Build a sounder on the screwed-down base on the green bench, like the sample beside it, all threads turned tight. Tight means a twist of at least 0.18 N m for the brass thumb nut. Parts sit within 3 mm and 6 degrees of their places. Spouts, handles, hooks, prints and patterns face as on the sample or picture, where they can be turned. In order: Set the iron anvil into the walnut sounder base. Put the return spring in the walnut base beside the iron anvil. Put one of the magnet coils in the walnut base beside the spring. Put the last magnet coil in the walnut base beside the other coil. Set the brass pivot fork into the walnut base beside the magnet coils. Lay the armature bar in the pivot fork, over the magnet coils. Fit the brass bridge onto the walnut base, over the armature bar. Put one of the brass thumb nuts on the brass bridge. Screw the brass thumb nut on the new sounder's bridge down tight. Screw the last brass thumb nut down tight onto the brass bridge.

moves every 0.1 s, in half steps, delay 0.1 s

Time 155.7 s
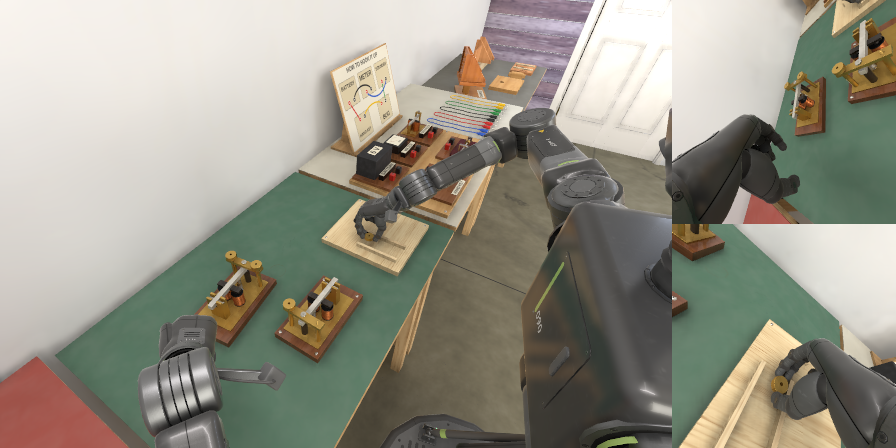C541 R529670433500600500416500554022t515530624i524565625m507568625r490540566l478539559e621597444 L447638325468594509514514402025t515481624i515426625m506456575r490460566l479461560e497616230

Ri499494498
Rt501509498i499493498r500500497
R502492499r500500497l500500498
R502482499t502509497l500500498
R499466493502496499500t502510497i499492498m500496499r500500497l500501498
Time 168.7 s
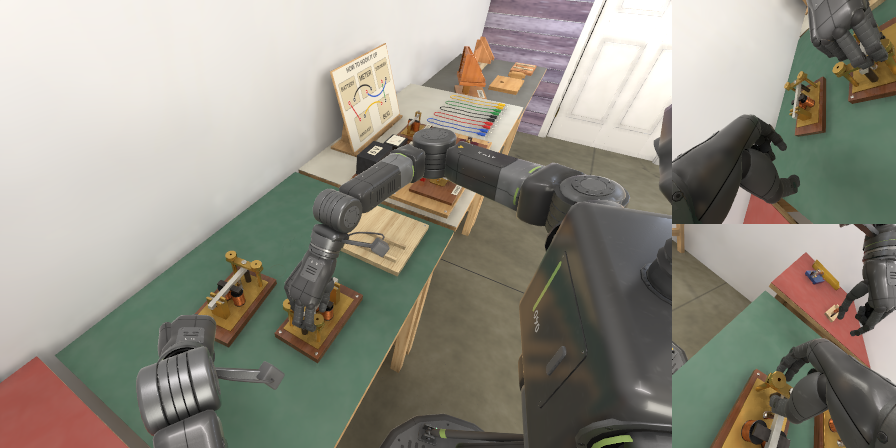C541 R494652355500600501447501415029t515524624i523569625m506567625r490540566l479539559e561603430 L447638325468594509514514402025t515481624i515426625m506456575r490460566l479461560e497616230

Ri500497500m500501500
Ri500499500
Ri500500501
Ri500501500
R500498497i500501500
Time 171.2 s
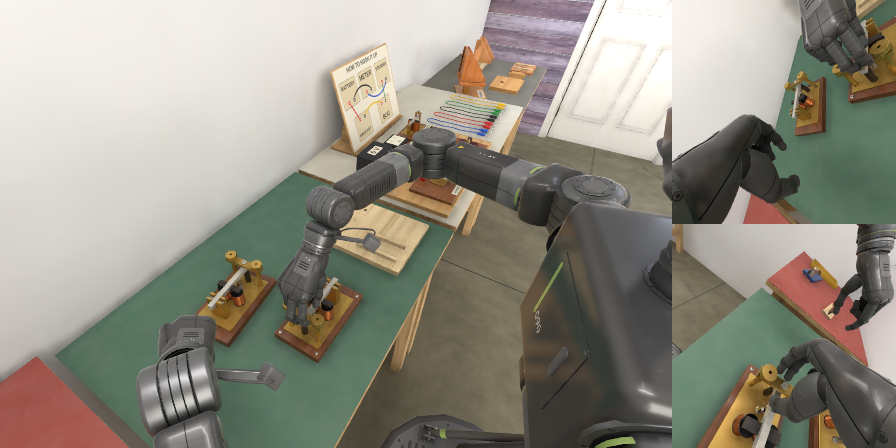C541 R490653357500600500447500415028t515524625i524569625m506567625r490540566l479539559e560602430 L447638325468594509514514402025t515481624i515426625m506456575r490460566l479461560e497616230

R514498469i500501501
R528498484
R535498480t504502500i500501500m500501500
R534498476t509503500
R534498479t513506500
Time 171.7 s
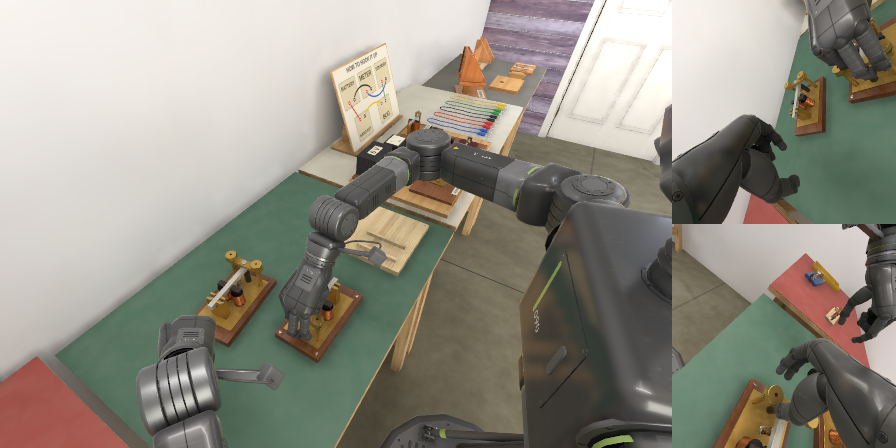C541 R493653350500600500447500415039t506515624i524569625m506569625r490540566l479539559e557602428 L447638325468594509514514402025t515481624i515426625m506456575r490460566l479461560e498616230

R545498506t514512499
R549498538t508513498
R524498544t500503500
R490498533t496498500
R465500527t495497501
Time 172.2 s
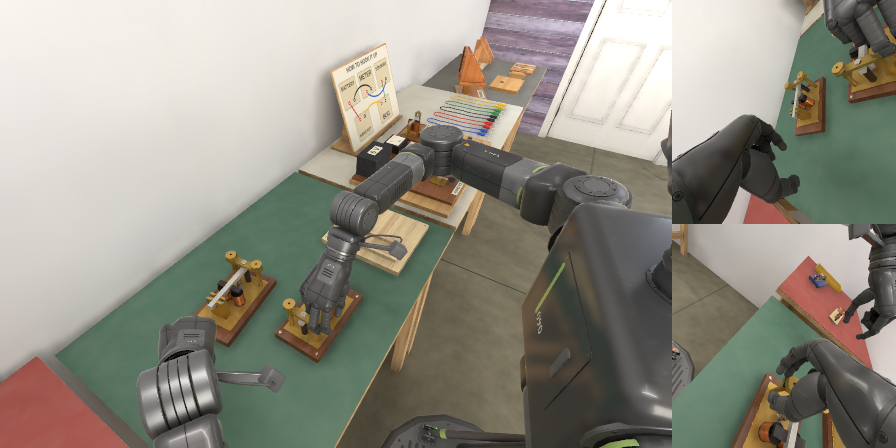C541 R500652354500600500447499415031t518526624i524569625m507576626r490540566l479539559e564602433 L447638324468594509514514402025t515481624i515426625m506456575r490460566l479461560e498616230

R456500531m499492499e487494493
R460500533m499489498
R465498527m499490498
R469498486i498490499m500498500
R474498447i499491499m500501500
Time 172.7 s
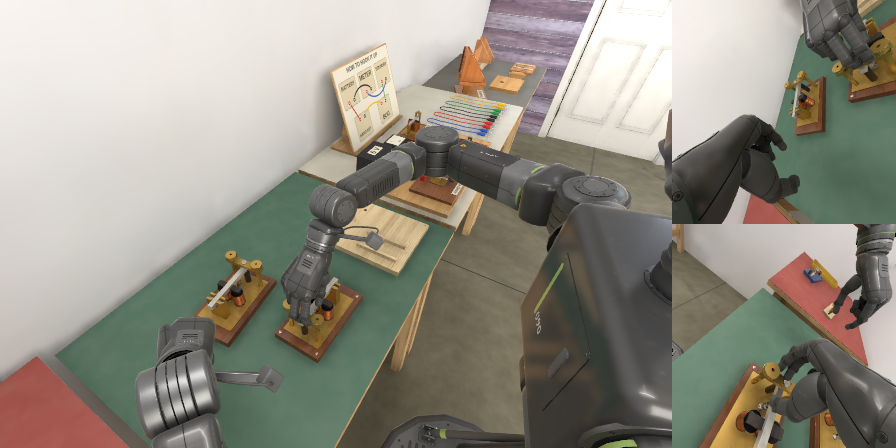C541 R490652358500600500447500415029t515524625i524570625m506567625r490540566l479539559e560602430 L447638324468594509514514402025t515481624i515426625m506456575r490460566l479461560e497616230

R493498445i500498500
R514498469i500501500
R528498484i500502500
R534498482t504502500
R534498476t509502500i500501500
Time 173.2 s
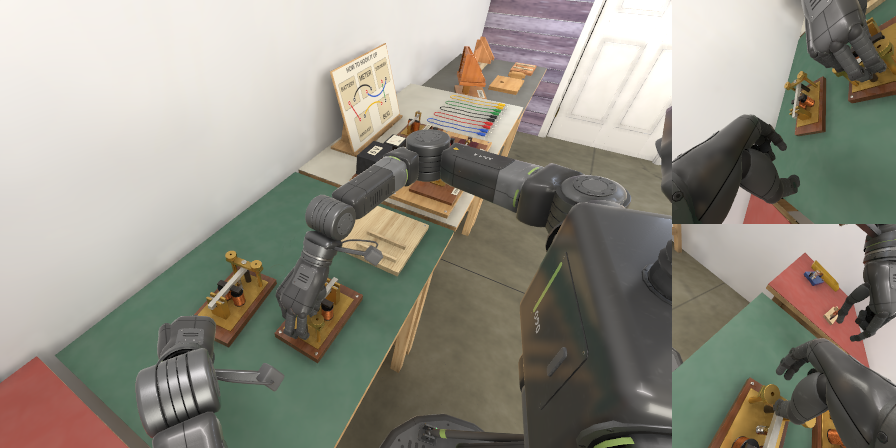C541 R492653351499600501447500415034t505520624i523569625m506569625r490540566l479539559e557602428 L447638325468594509514514402025t515481624i515426625m506456575r490460566l479461560e498616230

R536498477t513506500
R545498506t514512499e525490519
R549498538t509513498e551490536
R524498544t500503500
R493500533t496498501
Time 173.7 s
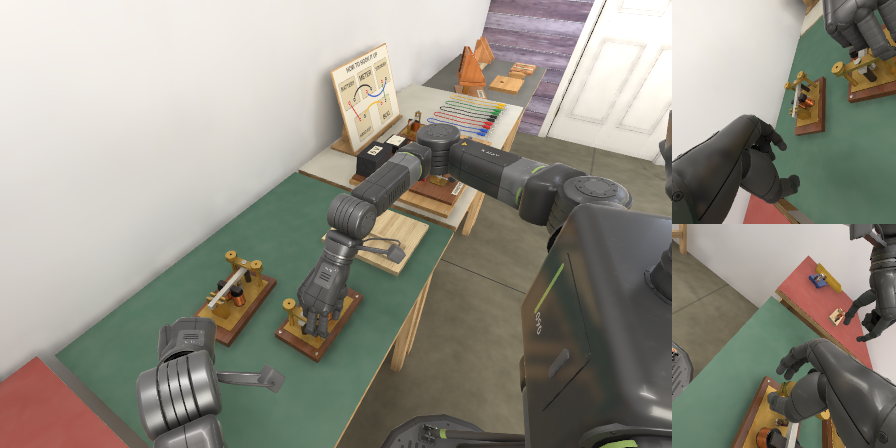C541 R501652354500600500447500415028t520527624i524569625m507571626r490540566l479539559e564601433 L447638324468594509514514402025t515481624i515426625m506456575r490460566l479461560e498616229

R465498527
R454500533m498494499
R457500533m498489498
R464500528m499490498
R467498487i498490499m500497499
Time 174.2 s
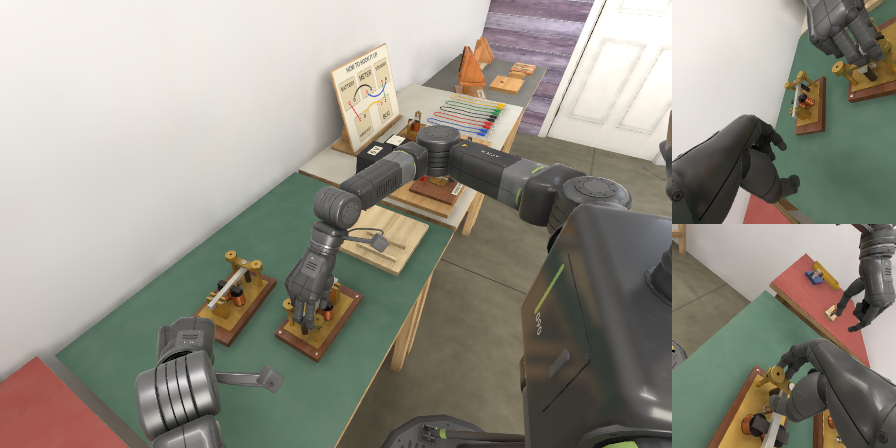C541 R492652359500600500447500415031t515524625i524574626m506568625r490540566l479539559e562602431 L447638324468594509514514402025t515481624i515426625m506456575r490460566l479461560e497616230

R474498447i499492499m500501500
R491498446i500498500
R512498470i500501500
R529498482e502490503
R535498480e506494505
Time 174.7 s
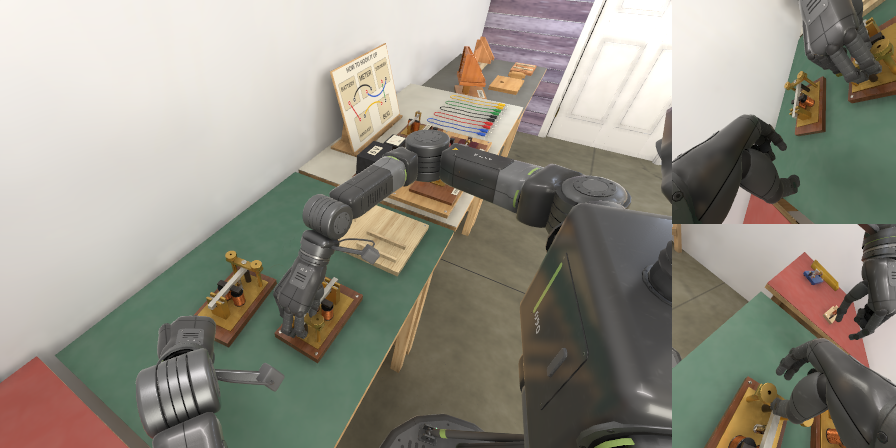C541 R490653351500600501447500415032t508522624i523568625m506569625r490540566l479539559e557601428 L447638324468594509514514402025t515481624i515426625m506456575r490460566l479461560e497616230

R534498476t508504500e500494500
R536498477t512506500e504500502
R548498503t516510499
R556496533t517514499
R527498545t504505499
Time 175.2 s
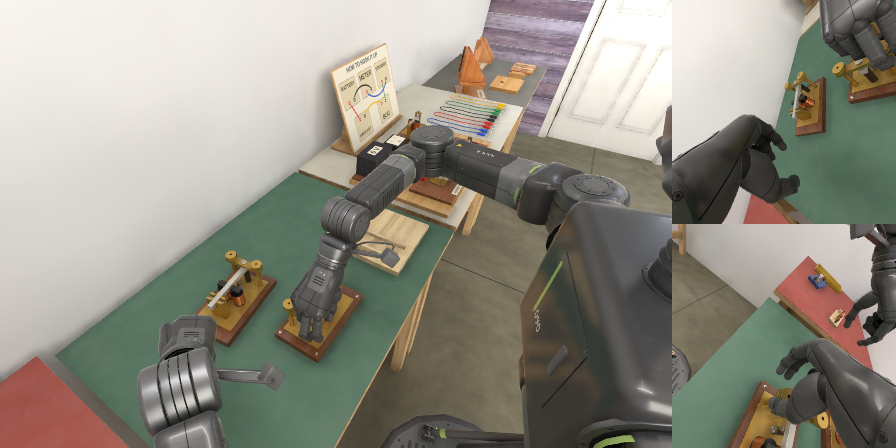C541 R500652352500600500447500415028t519526624i523569625m506569625r490540566l479539559e563601432 L447638324468594509514514402025t515481624i515426625m506456575r490460566l479461560e498616229

R490500533t497499500
R464500528t495497501
R453500531m499493499
R456500534m498489497
R463498531m499489497
